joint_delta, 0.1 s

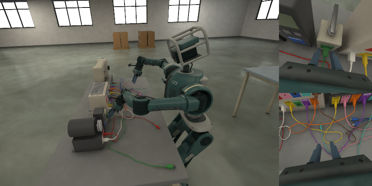R joints 95 96 -73 131 -86 86 26, 356 -371 171, 38 6 -92, 17 -99 0, 29. L joints 94 8 -104 88 -126 73 90, 565 -31 59, 63 0 -77, 0 -100 0, 33. Torso joints 344. Base. Camera 426 879 672, -9 -89 -45, -99 11 -3

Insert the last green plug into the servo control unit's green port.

L509510505524504509502500 B500500500
